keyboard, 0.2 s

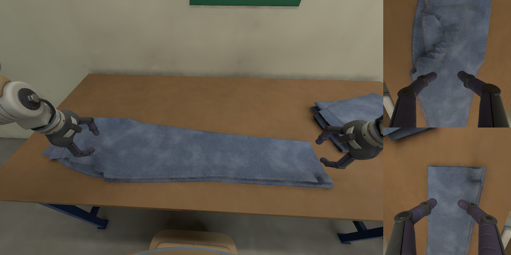R 397 400 258, 2 94 34, -6 34 -94, 40, tips 0 -28 147, 0 28 147. L -314 399 293, 2 94 34, 6 -34 94, 39, tips 0 28 146, 0 -27 147. Base. Head 3 49. Camera 1320, 0 75 66, 100 0 0

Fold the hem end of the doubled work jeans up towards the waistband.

R> d2 f1 q2 z5 thumb 0 -3 0 index 0 2 0 L> x1
